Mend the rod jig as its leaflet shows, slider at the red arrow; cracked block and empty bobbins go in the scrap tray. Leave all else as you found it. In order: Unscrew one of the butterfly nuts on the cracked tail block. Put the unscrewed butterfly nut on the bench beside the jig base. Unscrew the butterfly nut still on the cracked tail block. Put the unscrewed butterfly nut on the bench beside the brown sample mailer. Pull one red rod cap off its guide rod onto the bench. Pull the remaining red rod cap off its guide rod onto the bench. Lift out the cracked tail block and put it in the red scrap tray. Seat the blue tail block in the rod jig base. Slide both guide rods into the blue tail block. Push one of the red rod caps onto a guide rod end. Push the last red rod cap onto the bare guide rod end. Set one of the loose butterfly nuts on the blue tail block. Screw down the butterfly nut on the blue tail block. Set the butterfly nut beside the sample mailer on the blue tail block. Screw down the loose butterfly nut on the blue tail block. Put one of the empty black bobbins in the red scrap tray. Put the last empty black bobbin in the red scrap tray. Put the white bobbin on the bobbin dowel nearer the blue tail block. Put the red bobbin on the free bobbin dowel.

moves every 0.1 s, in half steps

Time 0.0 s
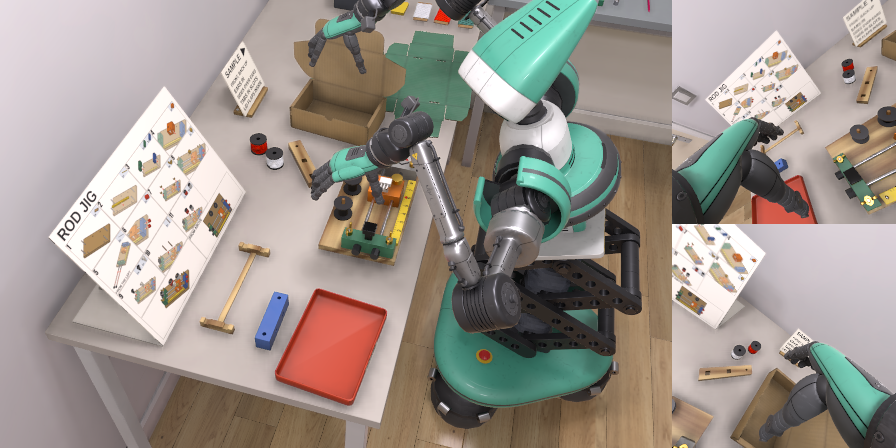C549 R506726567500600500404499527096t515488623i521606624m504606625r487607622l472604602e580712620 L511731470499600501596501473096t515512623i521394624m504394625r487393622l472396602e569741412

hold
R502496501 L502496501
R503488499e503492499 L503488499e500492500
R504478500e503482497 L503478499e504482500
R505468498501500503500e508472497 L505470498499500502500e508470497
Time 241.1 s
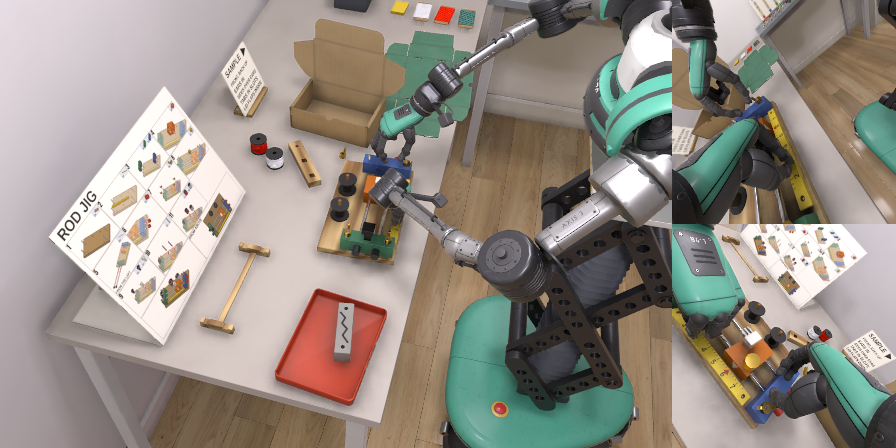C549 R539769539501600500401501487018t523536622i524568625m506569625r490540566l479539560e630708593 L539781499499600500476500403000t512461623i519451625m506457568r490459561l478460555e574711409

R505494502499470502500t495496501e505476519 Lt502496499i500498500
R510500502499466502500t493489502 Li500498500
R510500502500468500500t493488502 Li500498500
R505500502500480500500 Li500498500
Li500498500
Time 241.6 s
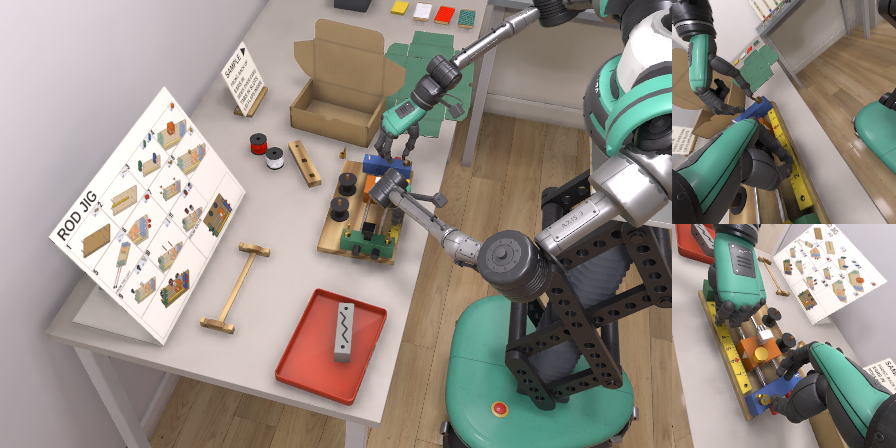C549 R541769539500600500407500463029t515525624i524568625m506569625r490540566l479539560e631703597 L539781499499600500476500403000t512461623i519451625m506457568r490459561l478460555e574711409

Li500498500
Li500498500
R500500500498496499500 Li500498500
R504500500498482499500 Li500498500
R508502501500470500500 Li500498500
R510502502500464500500 Li500498500
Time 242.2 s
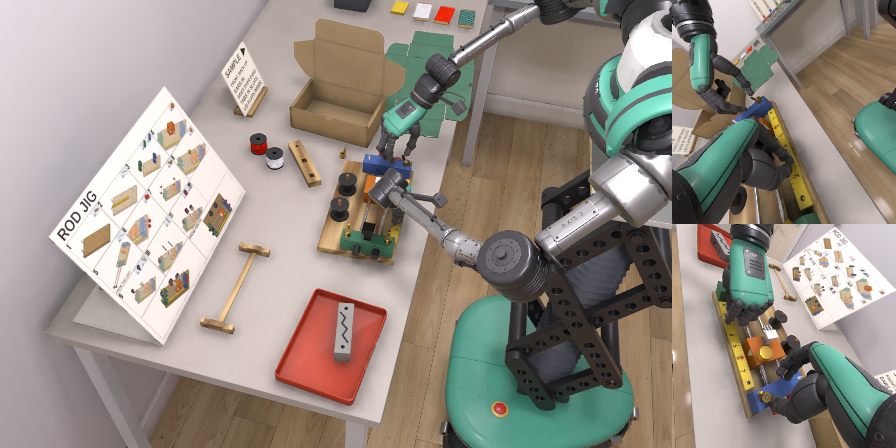C549 R542769539500600500412500452029t515525624i524568625m506569625r490540566l479539560e631701598 L539781499499600500476500403000t512461623i519451625m506457568r490459561l478460555e574711409

R510502502500462500500 Li500498500
R510500502500462500500 Li500498500
R511500500498462499500 Li500498500
R511502500498462499500 Li500498500
R509502500500462500500 Li500498500
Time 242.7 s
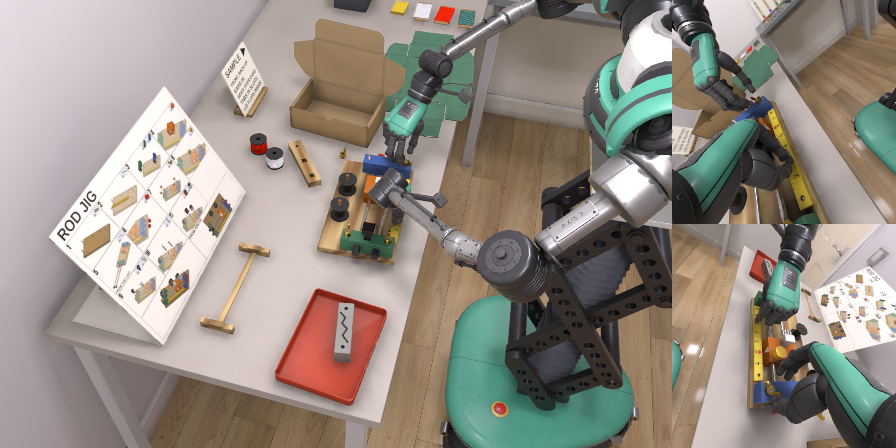C549 R545769539500600500434500424029t515525624i524568625m506569625r490540566l479539560e630699599 L539781499499600500476500403000t512461623i519451625m506457568r490459561l478460555e574711409

R509502500500464500500 Li500498500
R511500500501464498500 Li500498500
R510502502501464498500 Li500498500
R508506501498468499500 Li500498500
R504520500498480499500 Li500498500
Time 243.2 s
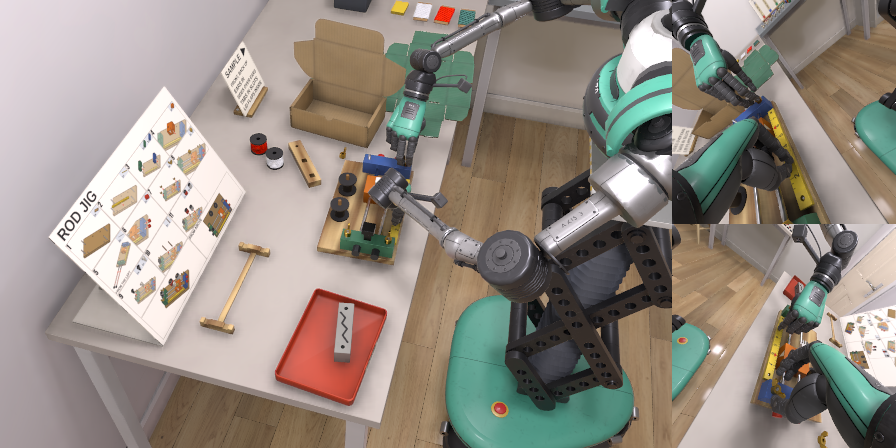C549 R548770539500600500462500407029t515525624i524569625m506569625r490540566l479539560e627700597 L539781499499600500476500403000t512461623i519451625m506457568r490459561l478460555e574711409

R502532501500492500500 Li500498500
R502522501 Li500498500
R499508502 Li500498500
Li500498500
Li500498500
R497498501 Li500498500
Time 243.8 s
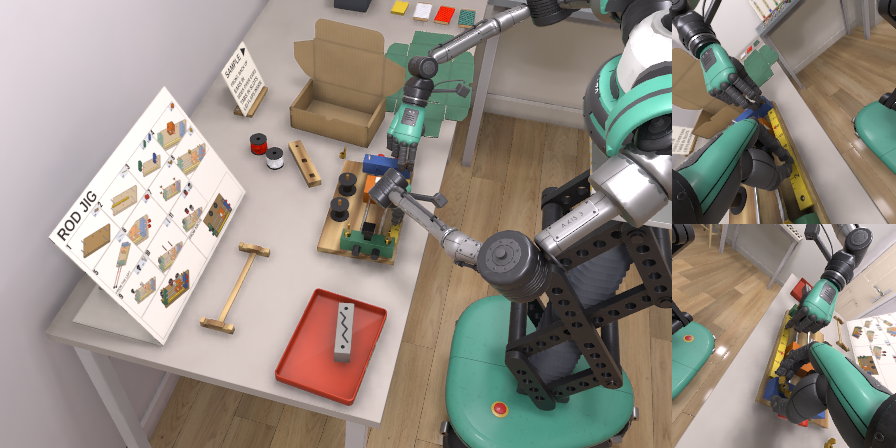C549 R548774539500600500466500406029t515525624i524568625m506569625r490540566l479539560e626702595 L539781499499600500476500403000t512461623i519451625m506457568r490459561l478460555e574711409

R491494500 Li500498500
R487492501500508500500 Li500498500
R488496501500536500500e510486513 Li500498500
R495500502503564499500e525482522 Lt502497499i500498500
R502500501502576501500e536496518 Li500498500
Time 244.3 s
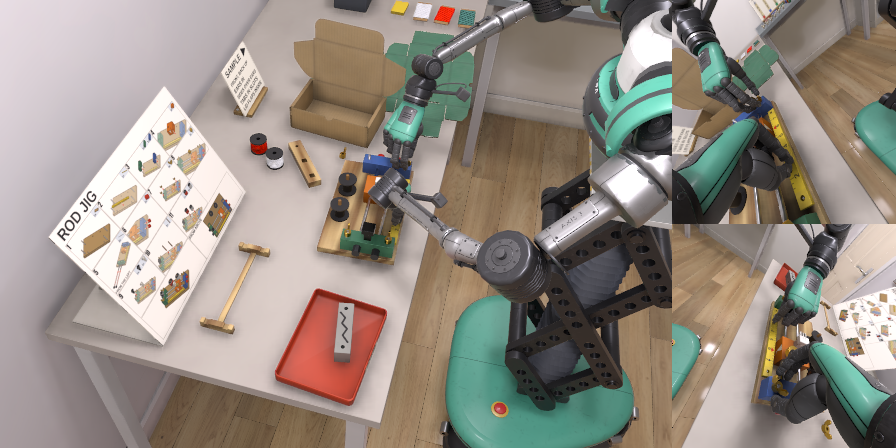C549 R546773540500600501443501418029t515525624i524569625m506569625r490540566l479539560e628699598 L539781499500600500476500403000t512461623i519451625m506457568r490459561l478460555e574711409

R503500499499572502500e538516508 Li500498500
R498498499497546501500 Lt502496500
R498500499500518500500 Lt502495500i499499500
Lt503494500i499500500
Lt503494499
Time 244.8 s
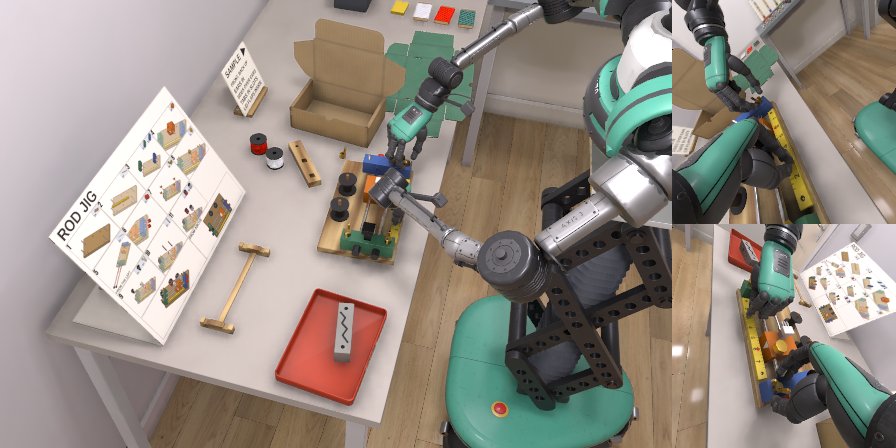C549 R546773539500600500418500442029t515525624i524569625m506569625r490540566l479539560e633702599 L539781499499600500476500403000t512461624i518451625m506457568r490459561l478460555e574711409

Lm500500501
Rt500501500i500499500m500499500 Lt503494499r500500501
Rt500504500i500495500m500495500 Lt503494499i500502499
R497500501 Li500503499r500499500
Rt500504500i500495500m500495500 Lt503496499i500501499l501500501
Rt500503500i500495500m500495500 Lt502498500i499500500m500500502r500500501
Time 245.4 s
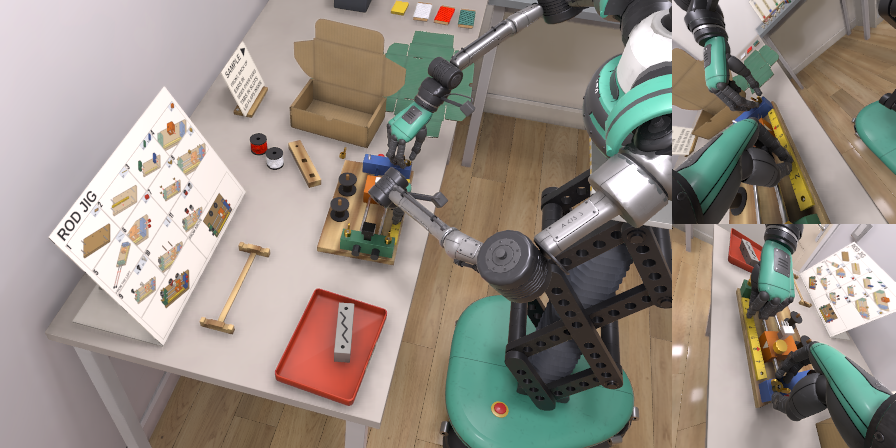C549 R546773539500600500418500442019t515529624i524563625m506564625r490540566l479539560e633702599 L539781499499600500476500403000t512459624i518450625m506457569r490459561l479460556e574711409

Rt500503500i500495500m500495500 Lt503497500i500501500r500501502l500501502
Rt500503500i500495500m500495500 Lt502497499m500500502r500501502
Rt500503500i500495500m500495500 Lt503495499i501504499m500499500r499500500l501500500
Rt500503500i500495500m500495500 Lm500500499r500499499l501499499
Rt500504500i500494500m500495500 Lm500500498r500499498l500499498
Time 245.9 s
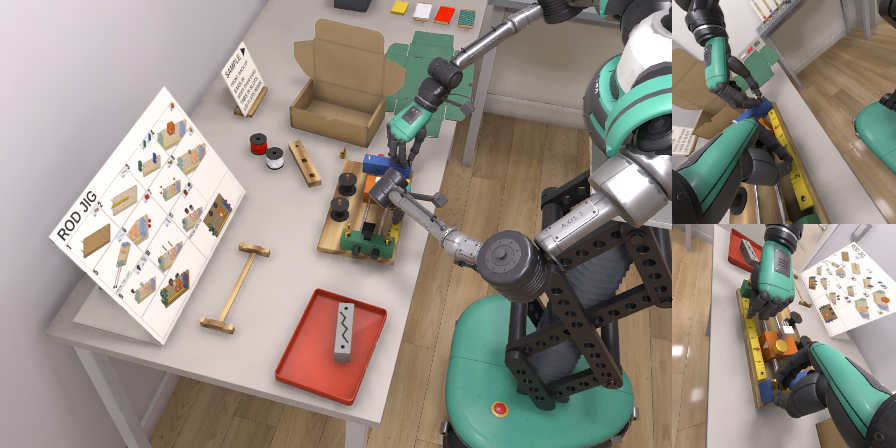C549 R546773539500600500419500442009t515532624i524556626m506556626r490540566l479539560e633702599 L539781499500600501476500403000t513458624i518449626m506456570r490459562l479460556e574711409

Rt500501500i499498500m500499500
Rt501507498i498496498m500497498r500500499l500500499 Lt503495499i500505498l500500499
Rt501514495i498494497m499494496r500500497l500500497 Lt503494499m500500499r500500499
Rt501514495m499493496l501500497
Rt501506498i499497498m500497498r500500497
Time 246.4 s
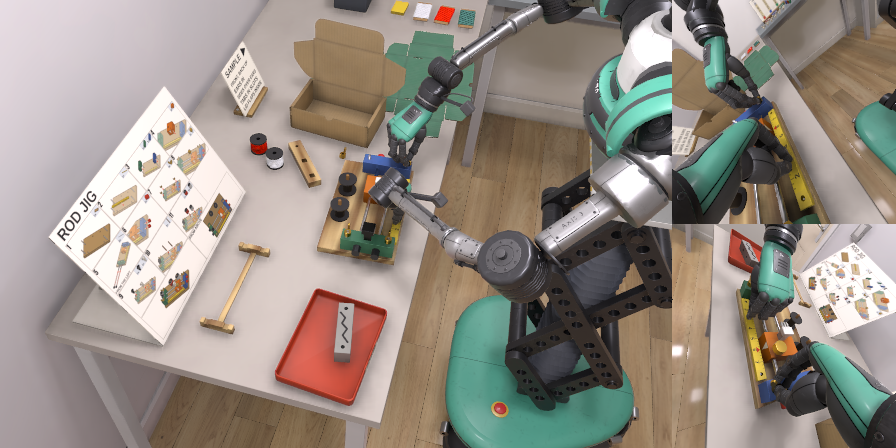C549 R546773539500600500419500442000t515539622i524554625m506554625r490540563l479539557e633702599 L539781499499600501476500403000t512458624i517448626m506456568r490459561l478460555e574711409

Ri499497499m500497499r500500497l501500497
Rt500503500i499496499 Li500506498
Rt500504499m500496499r500501498l500501498
Rt501505498i499495498m500496498r500501498
Rt501506498m500495498l500501499
Rt501508498i499495498r499501498l500501499
R502506501500514500500
